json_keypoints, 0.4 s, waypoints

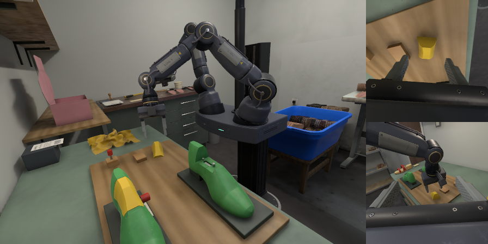R 369 -177 286, 58 81 -7, 81 -58 -10, 110. L 524 28 90, 11 29 -95, -92 38 1, 71. Base. Camera 771 672 356, -49 -81 -31, -84 54 -9
{"right": {"points": [300.3, -274.5, 294.0, 316.9, -139.1, 292.3, 421.9, -214.5, 279.0]}, "left": {"points": [510.3, -6.8, 203.9, 482.0, 45.6, 90.3, 565.9, 11.0, 89.7]}, "base": [0.0, 0.0, 0.000]}

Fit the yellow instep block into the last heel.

{"right": {"points": [300.3, -274.3, 294.1, 316.9, -138.9, 292.2, 421.9, -214.3, 279.1]}, "left": {"points": [514.5, 4.8, 163.4, 486.6, 57.1, 49.6, 570.7, 23.2, 49.5]}}
